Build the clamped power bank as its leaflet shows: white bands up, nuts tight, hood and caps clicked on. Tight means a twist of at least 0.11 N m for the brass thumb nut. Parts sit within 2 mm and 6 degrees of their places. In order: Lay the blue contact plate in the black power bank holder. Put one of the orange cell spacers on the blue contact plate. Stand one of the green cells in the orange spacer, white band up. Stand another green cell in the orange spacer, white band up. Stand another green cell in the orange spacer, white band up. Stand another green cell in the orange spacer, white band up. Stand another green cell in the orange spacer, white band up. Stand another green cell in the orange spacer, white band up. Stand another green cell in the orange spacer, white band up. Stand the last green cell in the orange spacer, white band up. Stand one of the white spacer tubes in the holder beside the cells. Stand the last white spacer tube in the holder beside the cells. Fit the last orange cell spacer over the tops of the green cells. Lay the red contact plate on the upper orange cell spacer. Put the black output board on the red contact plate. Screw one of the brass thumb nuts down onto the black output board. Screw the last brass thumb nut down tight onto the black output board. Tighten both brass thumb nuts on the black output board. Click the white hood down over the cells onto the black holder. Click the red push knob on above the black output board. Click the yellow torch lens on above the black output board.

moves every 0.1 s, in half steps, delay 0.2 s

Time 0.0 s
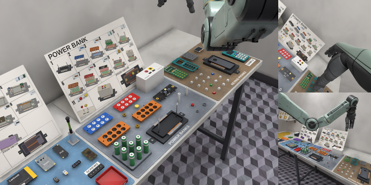C538 R534614536500600500415500552115t519487648i527625649m505626650r484626645e558600450

hold
R489502489
R471506472
R452512453
R439514441
R432518432
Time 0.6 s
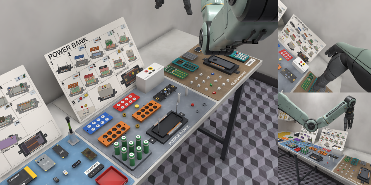C538 R528616530500600500415500552115t519487648i527625649m505626650r484626645e555605446

R430518430
R430518432
R430518432
R430518430
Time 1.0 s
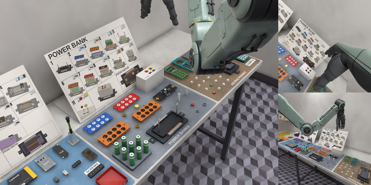C538 R511620513500600501415500552115t519487648i527625649m505626650r484626645e548615435

R428518430
R430518430
R434518428
R436518424
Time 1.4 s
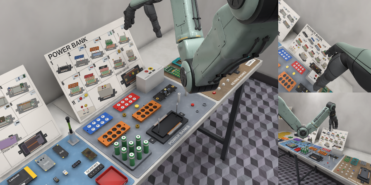C538 R497624499500600500415500552115t519487648i527625649m505626650r484626645e541622424

R438518423
R444520419
R448520417
R451520413
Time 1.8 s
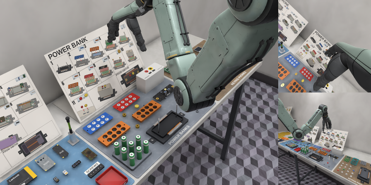C538 R483628482500600500415500552115t519487648i527625649m505626650r484626645e537628411

R455520411
R461520412
R465520410
R469520408
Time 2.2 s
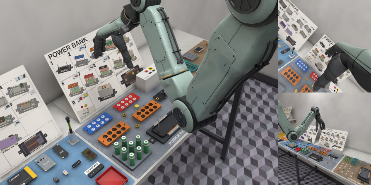C538 R473632462500600500415500552115t519487648i527625649m505626650r484626645e536633398

R471520406
R471520404
R471522404
R473522408
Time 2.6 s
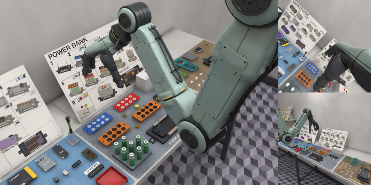C538 R466637441500600501415500552115t519487648i527625649m505626650r484626645e541636384

R473520412
R478516425
R483512443498500502500
R490508465
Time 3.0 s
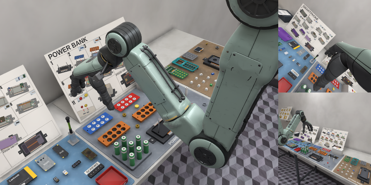C538 R461641422500600501415500552115t519487648i527625649m505626650r484626645e546637376

hold
R498500498
hold
R500500500
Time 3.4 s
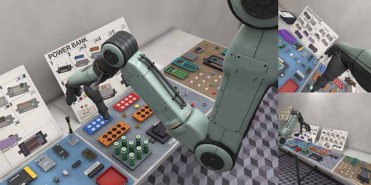C538 R459642418500600500415500553115t519487648i527625649m505626650r484626645e548638374

B498500496
B492500486
R502500500 B484500473
R506498500 B477501461
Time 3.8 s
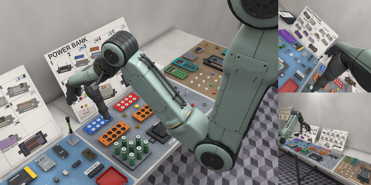C538 R461642419500600500416500554115t519487648i527625649m505626650r484626645e549638374

B471501451
B468502446
B467502444
B467502447
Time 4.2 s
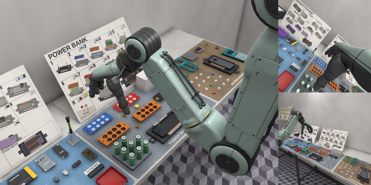C538 R484642428500600500426500567115t519487648i527625649m505626650r484626645e561638370

B470501452
B475501459
B482501468
B489500481
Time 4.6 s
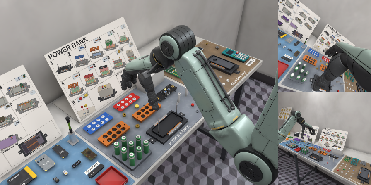C538 R503642432499600500435500576115t519487648i527625649m505626650r484626645e573638364

hold
R494502502
hold
hold
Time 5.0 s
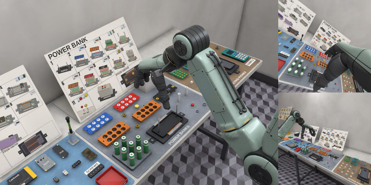C538 R507642433499600500438500578115t519487648i527625649m505626650r484626645e576638362

hold
hold
hold
hold
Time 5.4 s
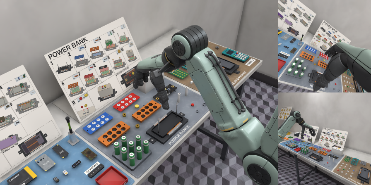C538 R507642433499600500438500578115t519487648i527625649m505626650r484626645e576638362

hold
Ri498500500m500485500r500494501
Ri495500500m500453488r500468498
Ri494500499m502434460r501430472
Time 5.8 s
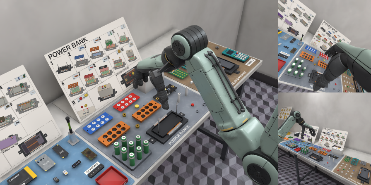C538 R507642433500600500438500578115t519487648i527625649m505622650r484625646e576638362

Ri494500499m503447443r502432442
Rm503475455r506462442
Rr502491466
Rm500499494r500498490
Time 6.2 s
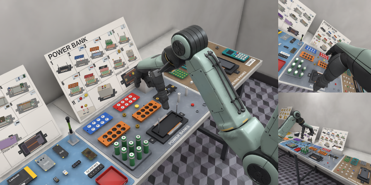C538 R507642433500600500438500578083t519487647i520625648m508554596r487549593e576638362

Rr500500494
hold
Rr500501497
hold
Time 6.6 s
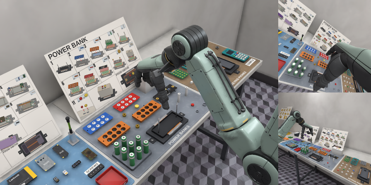C538 R507642433500600500438500578083t520487647i519625648m508553590r486548580e576638362

R490504505t500503501i500490502
R473512515500498500500t500507501i500487502
R457526526500496500500t500510501i500486501
R442544533500494500500t500511500i500488500
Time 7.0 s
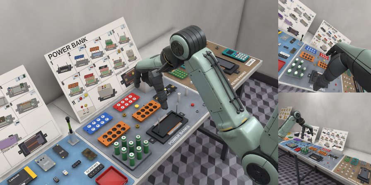C538 R503644435500600500437500577072t520492649i519614650m508553590r487549580e574637364

R434556536500494500500t500510500i500489499
R432558536500494502500t499510500i500489493
R430558536502492502500t500510500i501492492
R432560536502492502500t500510496i500495492
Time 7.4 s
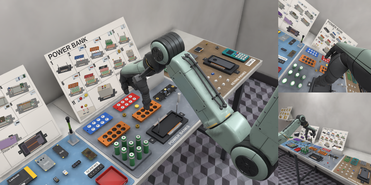C538 R488656443500600499433501574051t519505649i519598646m508553590r487549580e568636369

R432560538502494502500t501511489i501498494
R430560538502494502500t501506495i500498499
R430560538502494502500t500504504i501493497m500500497r500500498
R432560538502494502500t500498502i500500499m500500499r500499500
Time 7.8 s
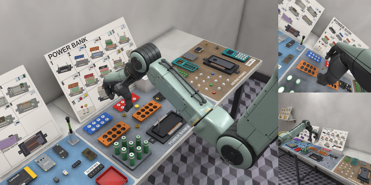C538 R475668450501600499430501571038t520517641i520594639m508553590r487549580e560634376

R434560536502494502500t500502494i500502500r500500501
R436564535502494502500t499506495i500499501m500500499r500500499
R448564529502494502500t500511496i501491499m500500496r500500496
R465564518t499498498i500501499m500500501r500500501
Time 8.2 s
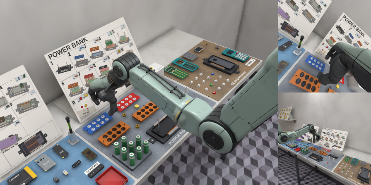C538 R460682458501600499426502568035t521519640i520593639m508553588r487548579e549629385

R481554509t500497499i500502500r500500502
R494538504t500501499i500499499m500500501r500501500
R498522502t500498497i499503499m500500501r500500501
R500510500502500502500r500500501
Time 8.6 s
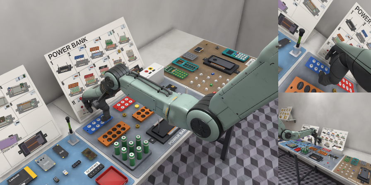C538 R455694461501600499425501566032t520520639i521591638m508552589r487549579e544626389

Rt500496498i499505500
hold
hold
R502516498
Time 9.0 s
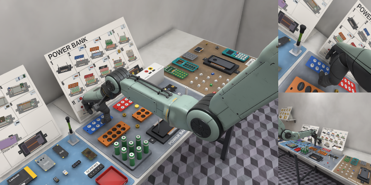C538 R455695461500600500425500566036t520518636i520594637m508552589r487548580e545626389

R504532498
R502532498
R500526500
R500518500
